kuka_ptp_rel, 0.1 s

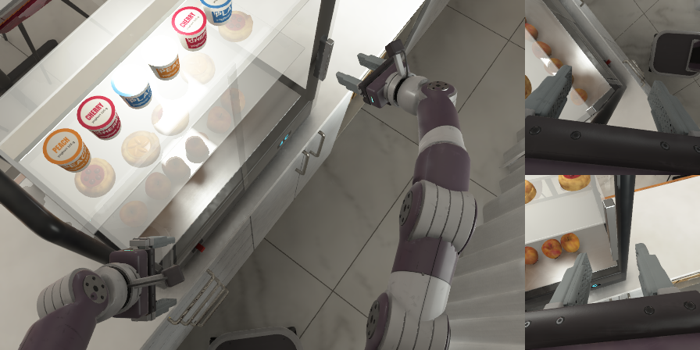R joints 24 62 0 59 74 47 70, 725 -310 1312, 73 44 -52, 57 -82 9, 55. L joints -3 -9 1 139 30 37 63, 330 105 1379, 24 -32 -92, -96 8 -28, 94. Torso joints 995. Camera 213 -49 2139, 33 -4 -94, -12 -99 0

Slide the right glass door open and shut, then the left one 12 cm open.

R: PTP_REL {A1 0.00, A2 0.05, A3 -0.02, A4 -0.06, A5 -0.05, A6 0.01, A7 0.07}
